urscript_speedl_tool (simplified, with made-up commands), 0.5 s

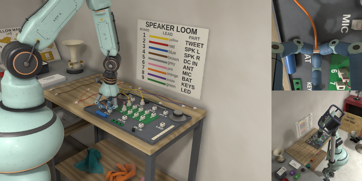R -130 583 1141, -14 98 13, 94 9 32, 8, tips 0 -14 132, 10 6 132, -8 5 130. Base. Camera 603, 1 39 92, 100 -2 0

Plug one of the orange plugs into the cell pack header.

speedl(in_tool([-0.017, 0.009, -0.001, 0.00, 0.00, 0.00]), a=5)
rq_move(255)
set_thumb([0.000, 0.004, -0.002])
set_index([-0.004, -0.002, -0.004])
set_middle([0.004, -0.004, -0.002])
set_base([0.000, 0.000, 0.000])
